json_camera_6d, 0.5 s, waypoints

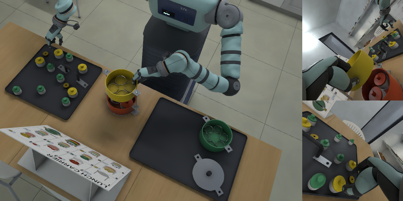R -458 -265 1314, -8 49 87, -78 51 -36, 17, tips 13 18 104, 13 60 106, 5 37 62. L -60 -77 1160, -51 55 66, 81 5 58, 0, tips 14 -35 102, 18 -45 104, 4 -47 104. Base. Camera 1125, 8 -49 -87
{"right": {"position": [-0.458, -0.265, 1.314], "rotation": [0.621, 0.704, -0.346, -0.780, 0.511, -0.361], "gripper": 0.017, "thumb": [0.013, 0.018, 0.104], "index": [0.013, 0.060, 0.106], "middle": [0.005, 0.037, 0.062]}, "left": {"position": [-0.060, -0.077, 1.160], "rotation": [-0.287, -0.836, 0.468, 0.810, 0.049, 0.585], "gripper": 0.000, "thumb": [0.014, -0.035, 0.102], "index": [0.018, -0.045, 0.104], "middle": [0.004, -0.047, 0.104]}, "base": [0.000, 0.000, 0.000]}

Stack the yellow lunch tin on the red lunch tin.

{"right": {"position": [-0.457, -0.265, 1.314], "rotation": [0.621, 0.704, -0.346, -0.780, 0.510, -0.362], "gripper": 0.017, "thumb": [0.013, 0.018, 0.104], "index": [0.012, 0.060, 0.106], "middle": [0.005, 0.037, 0.062]}, "left": {"position": [-0.064, -0.052, 1.203], "rotation": [-0.281, -0.838, 0.468, 0.808, 0.057, 0.586], "gripper": 0.000, "thumb": [0.018, -0.057, 0.089], "index": [0.016, -0.028, 0.095], "middle": [0.004, -0.039, 0.099]}, "base": [0.000, 0.000, 0.000]}
